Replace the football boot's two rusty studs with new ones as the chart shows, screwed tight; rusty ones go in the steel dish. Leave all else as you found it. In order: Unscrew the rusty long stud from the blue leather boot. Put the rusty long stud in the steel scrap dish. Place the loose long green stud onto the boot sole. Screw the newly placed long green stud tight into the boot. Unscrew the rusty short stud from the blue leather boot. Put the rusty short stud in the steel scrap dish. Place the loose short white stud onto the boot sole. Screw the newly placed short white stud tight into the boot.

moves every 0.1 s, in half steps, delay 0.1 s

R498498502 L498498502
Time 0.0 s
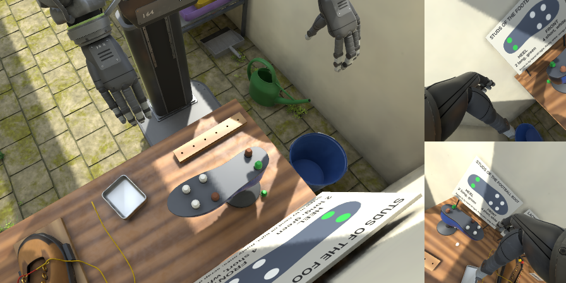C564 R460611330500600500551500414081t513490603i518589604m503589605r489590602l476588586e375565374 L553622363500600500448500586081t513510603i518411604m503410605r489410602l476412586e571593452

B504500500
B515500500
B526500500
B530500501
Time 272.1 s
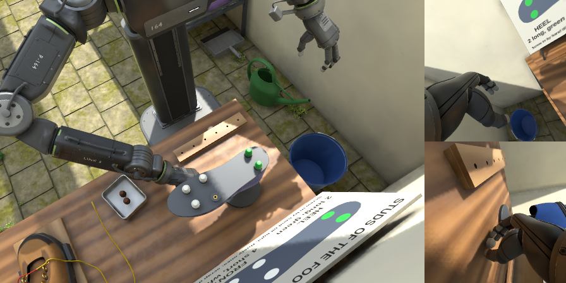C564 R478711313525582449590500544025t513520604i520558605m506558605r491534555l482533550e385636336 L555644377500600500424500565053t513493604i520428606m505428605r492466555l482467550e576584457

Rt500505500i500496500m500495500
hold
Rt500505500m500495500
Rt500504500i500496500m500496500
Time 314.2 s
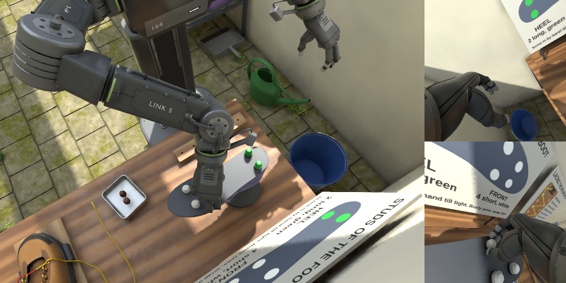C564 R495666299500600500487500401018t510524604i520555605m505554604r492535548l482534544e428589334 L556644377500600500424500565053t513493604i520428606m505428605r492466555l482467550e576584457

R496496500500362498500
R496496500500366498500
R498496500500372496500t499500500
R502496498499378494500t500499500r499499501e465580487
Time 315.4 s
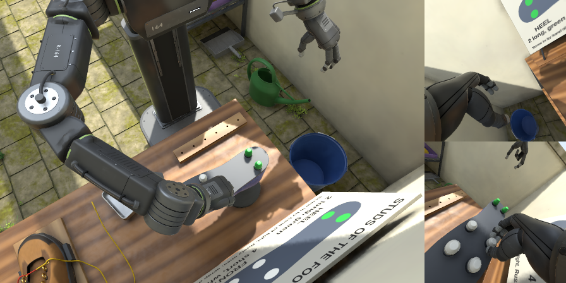C564 R495667298500600500582500557016t513526604i520556605m505552605r492534555l483533550e419619327 L556644376500600500424500565053t513493604i520428606m505428605r492466555l482467550e576584457

Rt502521492
Rt502519493i499491497
Rt502516494i498493498r500500498l501500498
R498496502500512500500r500500498
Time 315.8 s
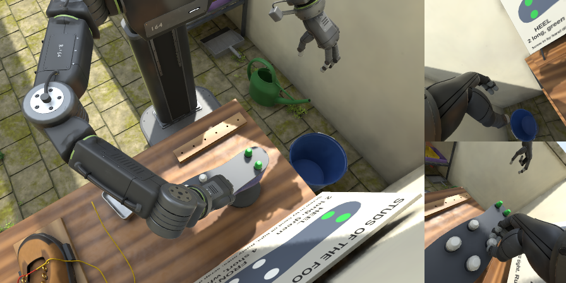C564 R495667298500600501577500564012t512528603i520552604m504552604r492534553l482533548e421619327 L555644376500600500424500565053t513493604i520428606m505428605r492466555l482467550e576584457

R498498502500530500500r500500498l501500498
R498498502498568500500
R498498502498602500500i499492498m500492497r500500498l500500498e414472506
R498498502498624500500t502519493i499490497m500491496r500500498
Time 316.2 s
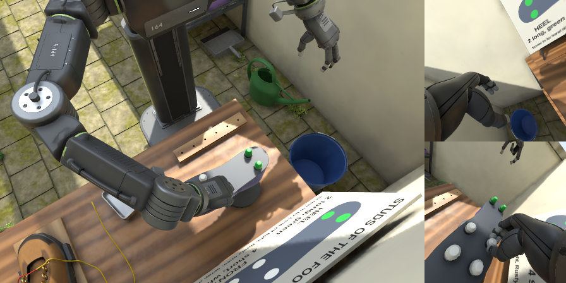C564 R495667298499600500590501543012t512528603i519552605m504552604r492534550l483533546e416618327 L556644376500600500424500565053t513493604i520428606m505428605r492466555l482467550e576584457

R498498500500628498500m500490496e441434513
R500498502500608496500t502508497i499496498m500496498r499500500
R500496502499580494500t502500500i499500500m501500500r500500501l500500501
R500496502500548496500t503498500i499501500m500501500
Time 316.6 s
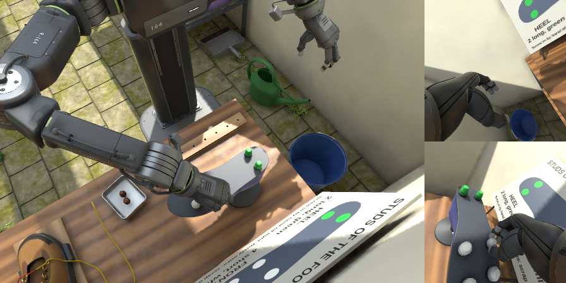C564 R495667299499600500597501475011t509528603i520552605m504551604r492534549l483533544e404609329 L555644377500600500424500565053t513493604i520428606m505428605r492466555l482467550e576584457

R503496506t504498500i499502500m500502500
Rt503498500i500502500m500503500
Rt502498500i500503500m500504500
R500500504500502500500t501499500i500501500
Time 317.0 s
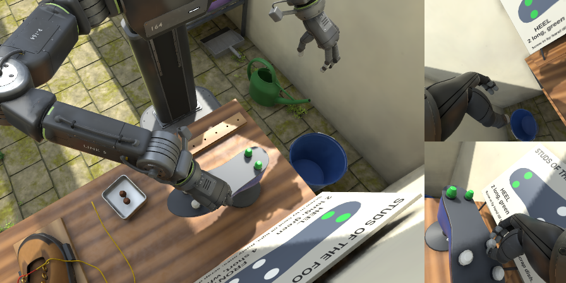C564 R495666299500600500592500461017t512524603i519554605m505554604r492534550l482533545e404605330 L555644376500600500424500565053t513493604i520428606m505428605r492466555l482467550e576584457

hold
R498500502
hold
Rt501502501i501498501m501498501r499500506l500500505
Ri501497501m501497501
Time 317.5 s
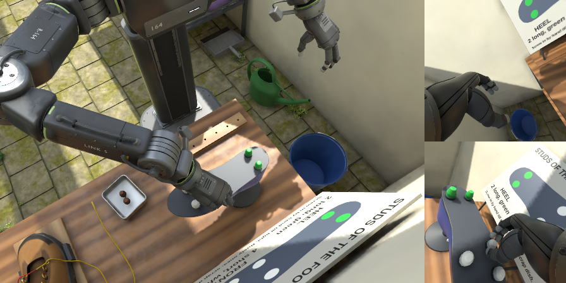C564 R495666299500600500592500460020t512524603i519555605m504556604r492534550l482533545e404605330 L556644376500600500424500565053t513493604i520428606m505428605r492466555l482467550e576584457

Rt500503501i500496501m501496501
Rt500504500i500494500m500495500r500500501
Rt500499500m500494500
Rt501508498i499495498m500496498l500500499
